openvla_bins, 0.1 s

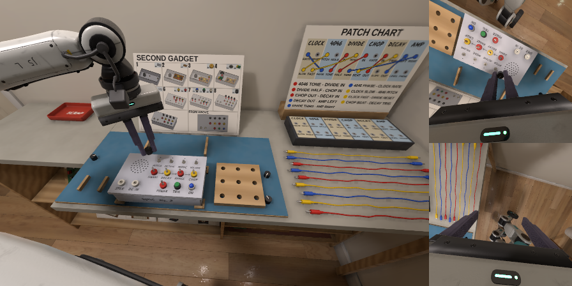R 437 129 158, 0 71 70, 3 70 -71, 128. L -186 15 456, 0 72 70, -86 35 -36, 18. Base. Camera 458, 0 -71 -70

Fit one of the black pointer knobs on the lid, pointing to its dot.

128 128 128 128 128 128 255 132 132 131 128 122 122 1 128 128 128
